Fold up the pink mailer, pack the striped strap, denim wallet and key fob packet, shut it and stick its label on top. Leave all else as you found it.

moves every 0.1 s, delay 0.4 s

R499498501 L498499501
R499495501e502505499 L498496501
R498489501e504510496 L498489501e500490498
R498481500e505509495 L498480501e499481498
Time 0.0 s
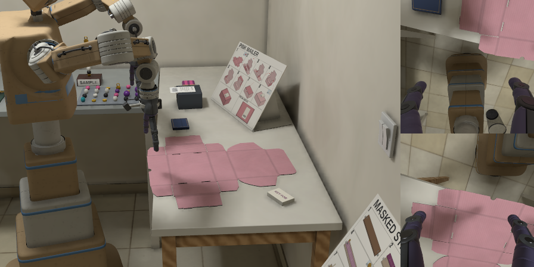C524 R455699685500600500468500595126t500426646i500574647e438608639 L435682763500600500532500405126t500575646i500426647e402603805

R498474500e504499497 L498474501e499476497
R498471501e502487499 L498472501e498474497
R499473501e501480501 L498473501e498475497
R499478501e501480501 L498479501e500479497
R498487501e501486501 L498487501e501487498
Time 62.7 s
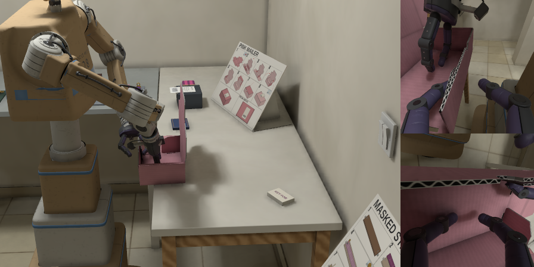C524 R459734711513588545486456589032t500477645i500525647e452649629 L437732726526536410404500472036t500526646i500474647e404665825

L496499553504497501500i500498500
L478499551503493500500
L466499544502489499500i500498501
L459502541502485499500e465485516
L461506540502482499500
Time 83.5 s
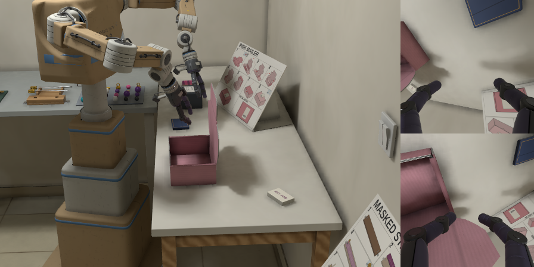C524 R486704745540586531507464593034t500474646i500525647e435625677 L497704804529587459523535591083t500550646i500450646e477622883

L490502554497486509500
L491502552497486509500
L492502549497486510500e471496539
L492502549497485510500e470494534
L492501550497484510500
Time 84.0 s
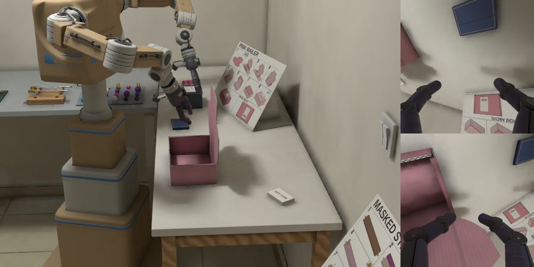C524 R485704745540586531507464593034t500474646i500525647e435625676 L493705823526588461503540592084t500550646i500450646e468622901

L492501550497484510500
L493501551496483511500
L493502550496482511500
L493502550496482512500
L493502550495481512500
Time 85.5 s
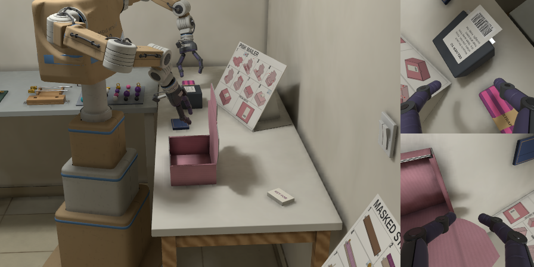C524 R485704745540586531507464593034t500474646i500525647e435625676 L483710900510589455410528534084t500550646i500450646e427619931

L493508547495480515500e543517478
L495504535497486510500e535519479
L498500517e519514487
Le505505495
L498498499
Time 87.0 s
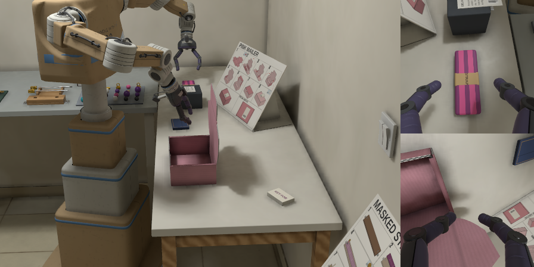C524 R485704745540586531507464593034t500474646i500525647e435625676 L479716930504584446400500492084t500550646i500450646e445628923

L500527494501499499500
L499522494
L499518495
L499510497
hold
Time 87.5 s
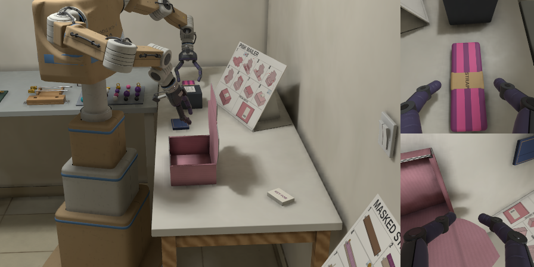C524 R486704745540586531507464593034t500474646i500525647e435625676 L480732927504584445400500491084t500550646i500450646e446642917

L499499499
hold
hold
hold
hold
L498497498
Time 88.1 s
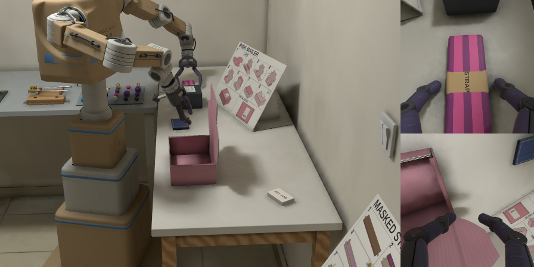C524 R485704745540586531507464593034t500474646i500525647e435625676 L480737926505584446400500491084t500550646i500450646e446647914

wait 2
Lt500497500i500502500
Lt500493500i500505500
hold
Lt500497500i500505500
Li500505500
Li500505500
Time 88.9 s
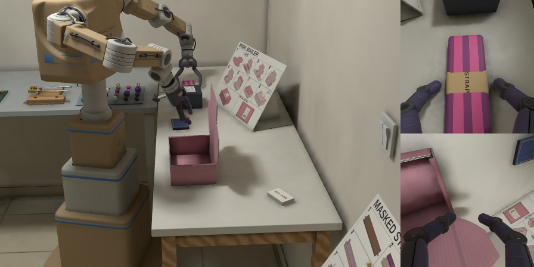C524 R486704745540586531507464593034t500474646i500525647e435625676 L480737926505584446400500491080t500548646i500452646e446647915

Lt500498500i500505500
Lt500495500i500505500
Li500505500
Lt500495500i500505500
L498497498t500495500i500505500
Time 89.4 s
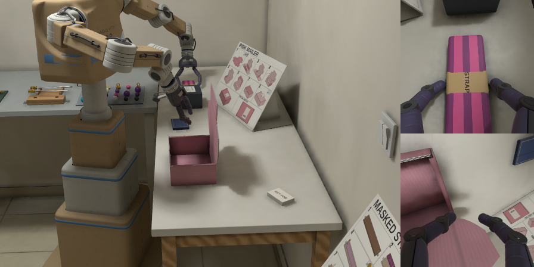C524 R486704745540586531507464593034t500474646i500525647e435625676 L480737926505584446400500491069t500544646i500459646e446647915

Li500508499
Lt500485497i500523495
Lt500475494i500537489
Lt500472493i500539487
R490492489 Lt500471492i500540486
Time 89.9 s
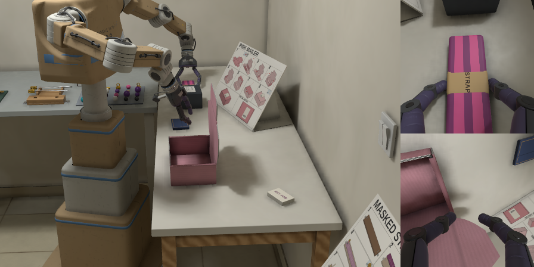C524 R486704745540586531507464593034t500474646i500525647e435625676 L479737926505584446400500491061t500539646i500462647e446646915

R477483473
R468475461
R465474459
R465474459 L499491499
R465474460 L499482501
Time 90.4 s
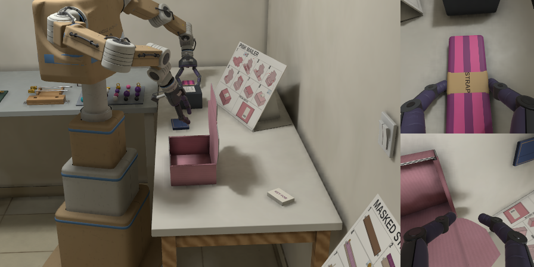C524 R482701740540586530507464593034t500474646i500525647e430623671 L480737926505584446400500491057t500538646i500464646e446646915

R473480470 L499469502e498468516
R485490484 L499457503e494458520
L499451498e491457519
R500499499 L499450490
L499459474499502501500
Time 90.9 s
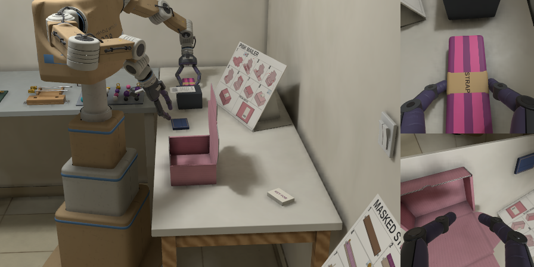C524 R466689721541586531507464593034t500474646i500525647e407616656 L480731926506584446400500490057t500538646i500464646e446639919

L499474456
L501484444500503501500
L503487443500503500500
L504487441
L503488443499502500500
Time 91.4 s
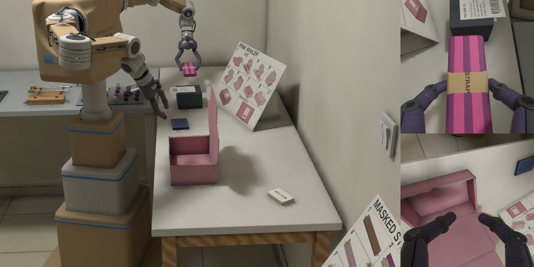C524 R465688720540586531507464593034t500474646i500525647e405616655 L480711917505584446400500492057t500538646i500464646e435622928

L503488443499502500500
L503488442499502499500
L503488442499502499500
L502488443499502500500
L502490457e519499493
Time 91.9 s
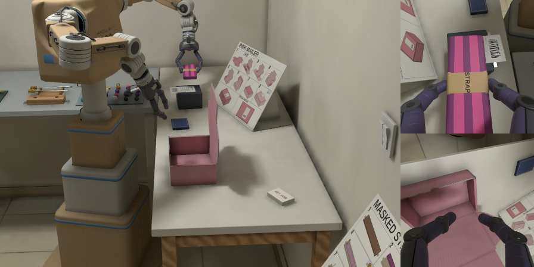C524 R465688720540586531507464593034t500474646i500525647e406616655 L482706889502585447400500496057t500538646i500464646e431619930

L500494479
hold
L498499500
hold
hold
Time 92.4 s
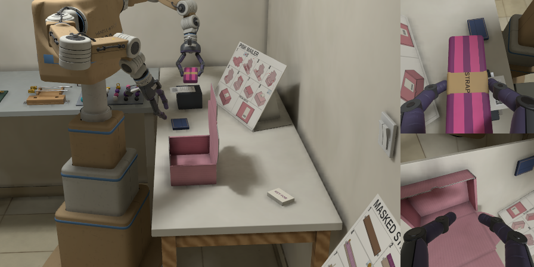C524 R465688720540586531507464593034t500474646i500525647e406616655 L484701866501584446400500498057t500538646i500464646e438619927

L500499500
R500499499 L500500501
hold
hold
hold
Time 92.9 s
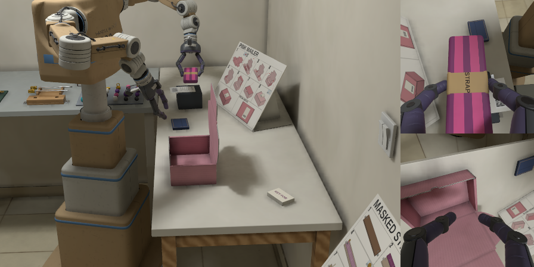C524 R465688720540586531507464593034t500474646i500525647e406616655 L484702866501584446400500498057t500538646i500464646e438619927

B500497501
B500490504
B499479507
B499468511
B499458514
B499448518
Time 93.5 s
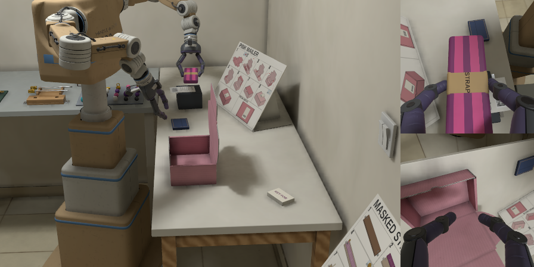C524 R465688719540586531507464593034t500474646i500525647e406616654 L484702866501584446400500498057t500538646i500464646e437620926

B499440521
L499498499 B499436522
B499430524
B500428524
B500427525
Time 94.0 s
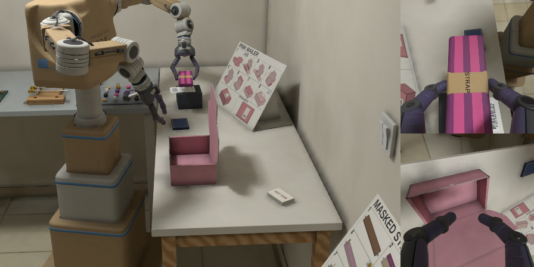C524 R464688703538586533503464593034t500474646i500525647e408616633 L476702850504584446400500493057t500538646i500464646e426619906

B499430524
B499434523
B499437521
B499446518
B499454516
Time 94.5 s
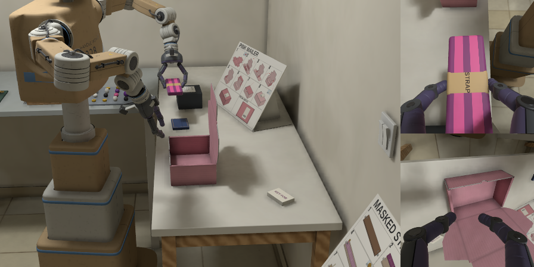C524 R465688675536586536495464593034t500474646i500525647e416616600 L465702822509584447401500485057t500538646i500464646e409620874

B499462513
B499474509
B500485505
hold
hold
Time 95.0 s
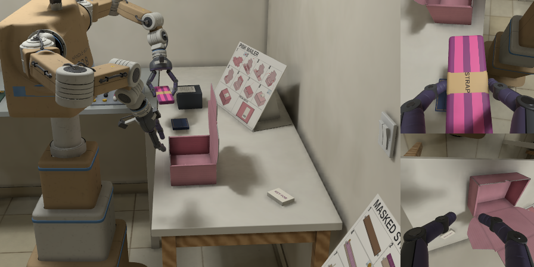C524 R468688652533586538488463592034t500474646i500525647e423616576 L457702799512584447402500478057t500538646i500464646e399620849

hold
hold
hold
L506501478500501500500
L514504459500502500500
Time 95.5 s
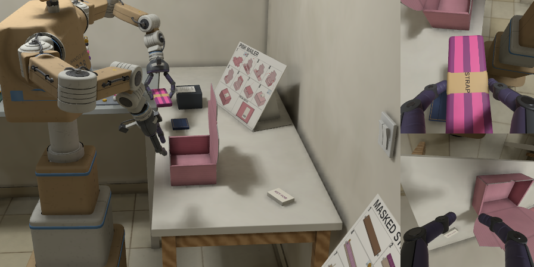C524 R469688649533586538487464592034t500474646i500525647e424616573 L456702796513584447403500477057t500538646i500464646e398620845

L518505448500502500500
L519504447500502500500
L518504448500502500500
L518505448500502499500e542508475
L517505449500502499500
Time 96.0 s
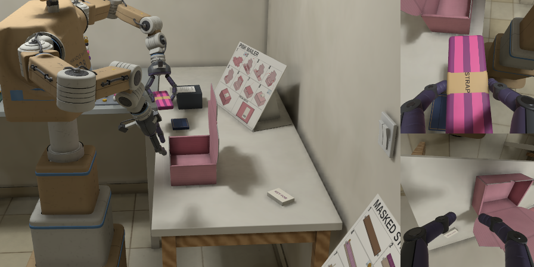C524 R468688648533586538487464592034t500474646i500525647e424616573 L460703785511584447402500479057t500538646i500464646e408622842

L518504448500503499500
L518504448
L518505449500502499500
L517505450500502499500
L518505450500503500500e530506455
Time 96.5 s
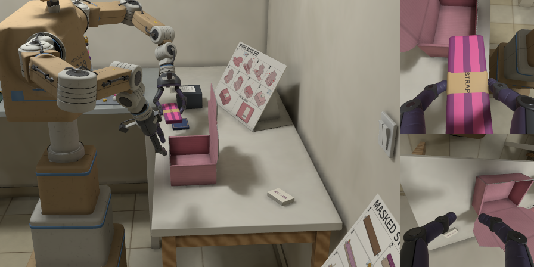C524 R468688648533586538487464592034t500474646i500525647e424616573 L470707759509584447402500483057t500538646i500464646e428626829

L517505450e527504453
L518504450499502499500e523505451
L518504449499502499500
L517504453500502499500
L510502470500501499500
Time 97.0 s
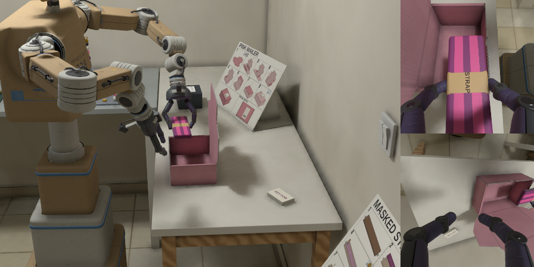C524 R468688648533586538487464592034t500474646i500525647e424616573 L480710732506584447401499488057t500538646i500464646e445631808

L503499488
hold
hold
hold
hold
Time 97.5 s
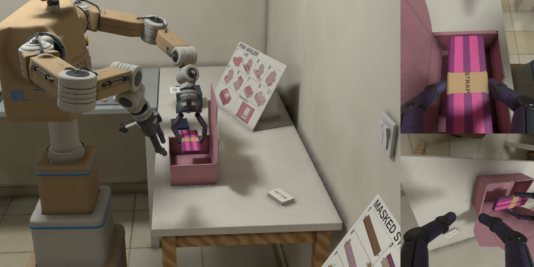C524 R469688648533586539487464592034t500474646i500525647e424616573 L488713711505584446400499491057t500538646i500464646e451633789

L499513501
L498527502500501500500
L498532502
L499527501
L498522502
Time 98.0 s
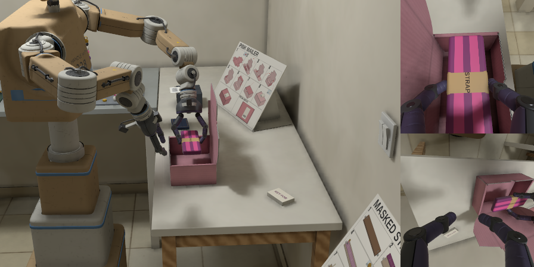C524 R468688648533586539487464592034t500474646i500525647e424616573 L488713711505584446400500490057t500538646i500464646e451634788

L498517501
L499515501
L499515501
L499514501
L498513502
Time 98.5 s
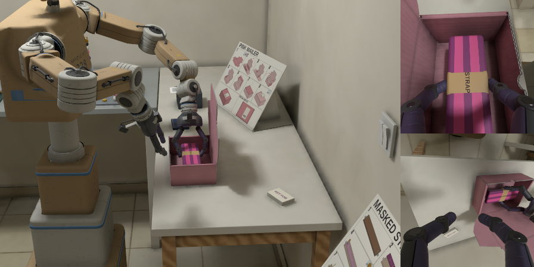C524 R468688648533586539487464592034t500474646i500525647e424616573 L488727711504584446400500491057t500538646i500464646e449642783

L499508501
hold
hold
hold
hold
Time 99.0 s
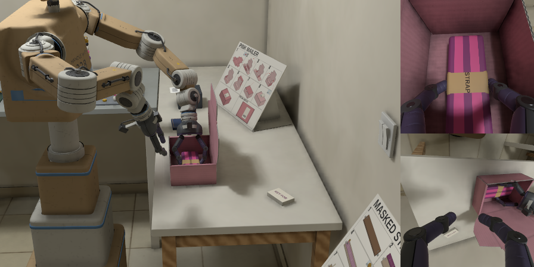C524 R468688648533586539487464592034t500474646i500525647e424616573 L488735711504584446400500491057t500538646i500464646e447646780

hold
L498497502
hold
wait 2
Lt500485497i500522495
Lt500501500i500501500
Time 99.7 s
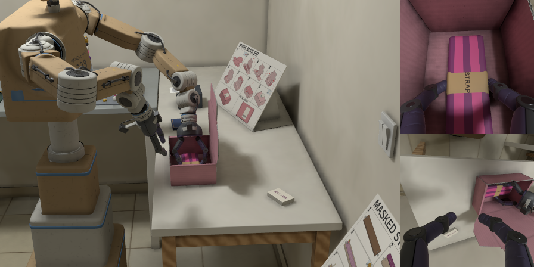C524 R468688648533586539487464592034t500474646i500525647e424616573 L488736711505584446400500491057t500538646i500464646e447646780

L499497501t500502500i500498500
Lt500504500i500496500
L499496501t500507500i500492500
L498495501t500507500i500492500
L498485501t500504500i500495500e505489505
L498473501t500500501
L499461502t500499500
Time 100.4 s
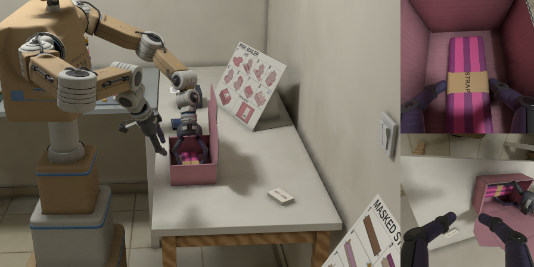C524 R468688648533586539487464592034t500474646i500525647e424616573 L488735711505584446400500491064t500541646i500461646e447646780

L498456503
L496453511498501497500
L492457523496501494500
L488470538494502491500e484487556
L485484549493502489500
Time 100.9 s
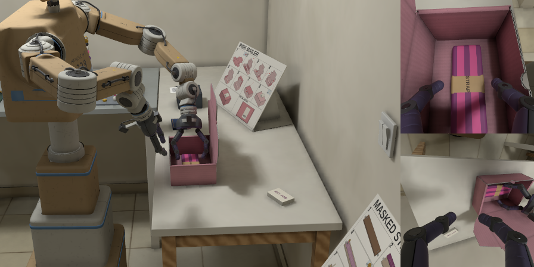C524 R468688648533586539487464592034t500474646i500525647e424616573 L488723712505584446400500491075t500546646i500455646e450638787

L485491554493502488500
L486494555493501489500
L487496555494501490500
L488497556495501492500
L489498556496501493500e463492533
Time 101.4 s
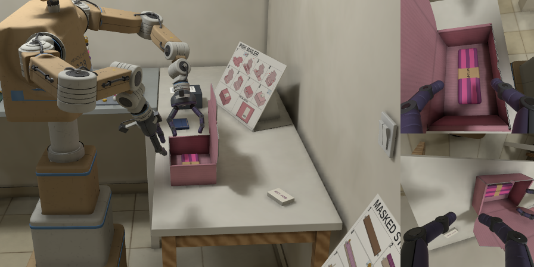C524 R468688648533586539487464592034t500474646i500525647e424616573 L483708728516578440401514492074t500546646i500455646e440632815

L491499554496501495500
L492500552
L492502552
L494503552501499502500
L494504553502499504500
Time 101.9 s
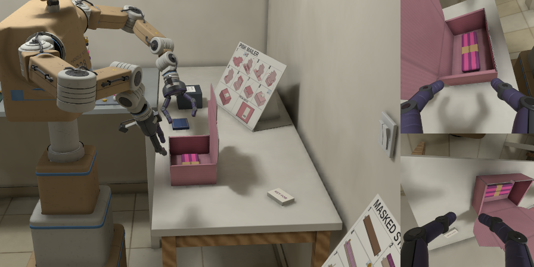C524 R468688648533586539487464592034t500474646i500525647e424616573 L477706756527569433405529492075t500546646i500455646e418630836

L495505553503499506500
L495506554504498508500
L496508552506498511500
L496509551507498513500
L497511551509498516500e530494485
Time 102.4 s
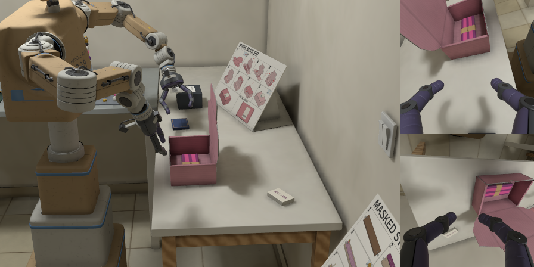C524 R468688648533586538487464592034t500474646i500525647e424616573 L474708783526570433404527491075t500546646i500455646e408627841

L497511549510497517500
L499505532508498511500
hold
hold
L499499499501500501500
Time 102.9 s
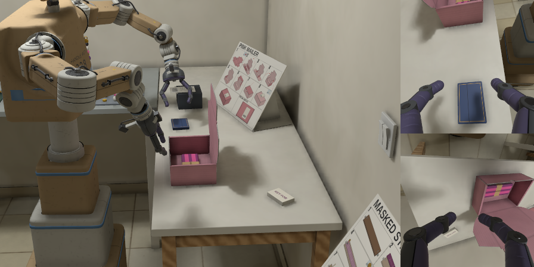C524 R468688649533586538487464592034t500474646i500525647e424616573 L472714810512580442401507489075t500546646i500455646e417625837

hold
hold
hold
hold
L498498498
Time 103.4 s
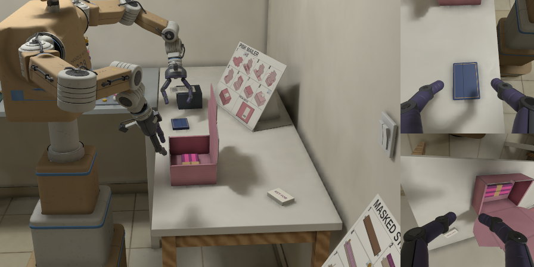C524 R468688648533586538487464592034t500474646i500525647e424616573 L471715816507584446401500488075t500546646i500455646e421624835

L498498497
hold
hold
hold
L500510498t500508500i500492500
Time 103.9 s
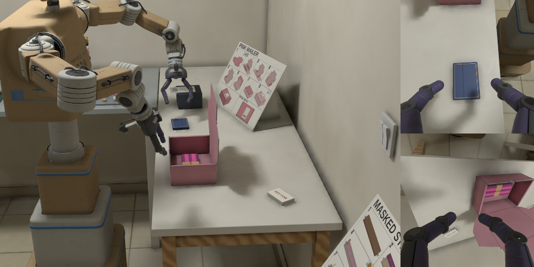C524 R468688649533586538487464592034t500474646i500525647e424616573 L471715815507584446401500488075t500546646i500455646e420624836

L501522496500499500500
L502529494
L502529494
L501529493501499499500
L500528493
L499524494
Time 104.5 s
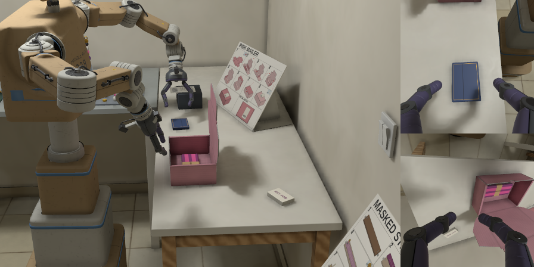C524 R468688648533586538487464592034t500474646i500525647e424616573 L472721814507584446401499487087t500553646i500449647e423629833

L499518495
L500509497
hold
L499499500
L498498500500500500500
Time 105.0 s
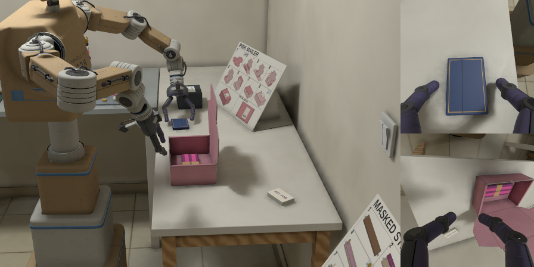C524 R468688648533586538487464592034t500474646i500525647e424616573 L473735811507584446401500486090t500554646i500447646e426639827

hold
hold
Lt500491500i500505500
hold
Li500505500
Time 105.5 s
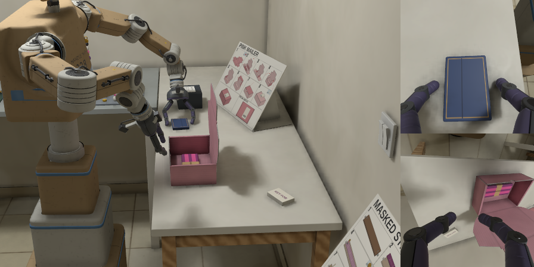C524 R468688648533586538487464592034t500474646i500525647e424616573 L473737811508584446401500486090t500554646i500447646e427640826

Lt500499500i500505500
Li500505500
Li500505500
Lt500499500i500505500
Lt500497500i500505500
Lt500496500i500505500
